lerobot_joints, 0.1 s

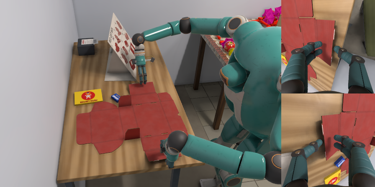R joints 57 65 -46 76 104 -78 -78, 511 -311 45, -3 46 -89, -5 89 46, 30, tips 0 -24 145, 12 23 146, -12 23 146. L joints 54 65 -46 95 96 -70 -54, 482 223 42, 2 -46 -89, -5 89 -46, 30, tips 0 24 146, 12 -23 147, -12 -23 147. Torso joints 467. Base. Camera 674 890 915, -10 -78 -62, -99 13 0
{"right_j1.pos": 57.0, "right_j2.pos": 65.4, "right_j3.pos": -46.0, "right_j4.pos": 75.9, "right_j5.pos": 103.9, "right_j6.pos": -77.9, "right_j7.pos": -78.2, "right_grip.pos": 24, "right_thumb_x.pos": 0.0, "right_thumb_y.pos": -24.0, "right_thumb_z.pos": 145.5, "right_index_x.pos": 11.5, "right_index_y.pos": 22.8, "right_index_z.pos": 146.4, "right_middle_x.pos": -11.5, "right_middle_y.pos": 22.8, "right_middle_z.pos": 146.4, "left_j1.pos": 54.4, "left_j2.pos": 64.5, "left_j3.pos": -46.4, "left_j4.pos": 94.5, "left_j5.pos": 96.0, "left_j6.pos": -69.6, "left_j7.pos": -54.3, "left_grip.pos": 24, "left_thumb_x.pos": 0.0, "left_thumb_y.pos": 24.1, "left_thumb_z.pos": 145.8, "left_index_x.pos": 11.5, "left_index_y.pos": -23.2, "left_index_z.pos": 146.8, "left_middle_x.pos": -11.5, "left_middle_y.pos": -23.2, "left_middle_z.pos": 146.8, "t1.pos": 467.3, "forward.pos": 0.0, "left.pos": 0.0, "turn_left.pos": 0.0}

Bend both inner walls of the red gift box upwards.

{"right_j1.pos": 57.2, "right_j2.pos": 64.9, "right_j3.pos": -46.2, "right_j4.pos": 76.8, "right_j5.pos": 103.4, "right_j6.pos": -77.5, "right_j7.pos": -76.9, "right_grip.pos": 24, "right_thumb_x.pos": 0.0, "right_thumb_y.pos": -23.9, "right_thumb_z.pos": 145.0, "right_index_x.pos": 11.5, "right_index_y.pos": 23.0, "right_index_z.pos": 146.5, "right_middle_x.pos": -11.5, "right_middle_y.pos": 23.0, "right_middle_z.pos": 146.5, "left_j1.pos": 54.9, "left_j2.pos": 63.7, "left_j3.pos": -46.8, "left_j4.pos": 94.9, "left_j5.pos": 95.1, "left_j6.pos": -69.5, "left_j7.pos": -52.9, "left_grip.pos": 24, "left_thumb_x.pos": 0.0, "left_thumb_y.pos": 24.0, "left_thumb_z.pos": 145.8, "left_index_x.pos": 11.5, "left_index_y.pos": -23.7, "left_index_z.pos": 146.8, "left_middle_x.pos": -11.5, "left_middle_y.pos": -23.7, "left_middle_z.pos": 146.8, "t1.pos": 467.3, "forward.pos": 0.1, "left.pos": -0.1, "turn_left.pos": 0.0}
